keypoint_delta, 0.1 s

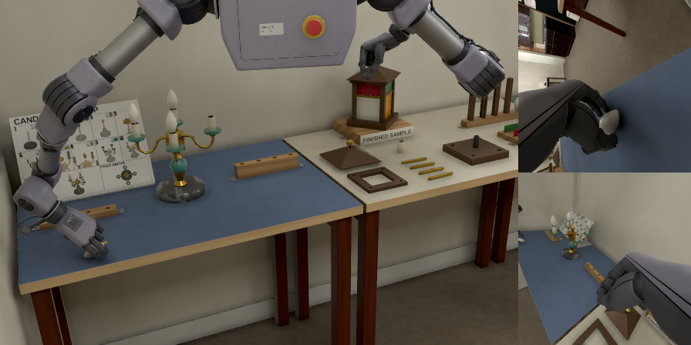R 300 455 1738, -25 94 -22, -76 -5 65, 0, tips 15 41 124, 21 52 125, 5 49 125, -12 41 60, -27 39 55. L -493 807 1393, 19 80 57, -80 -21 56, 42, tips 15 -19 124, 23 -75 125, 5 -75 125, -11 -40 66, -27 -38 59. Base. Camera 831, -2 40 92, 100 5 0

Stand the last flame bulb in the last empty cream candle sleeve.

R500500500t501504499i500498499m500500499r500500500l500500500 L501502501502500497494499502t500497500i500503500m500503500r500500500l500500500
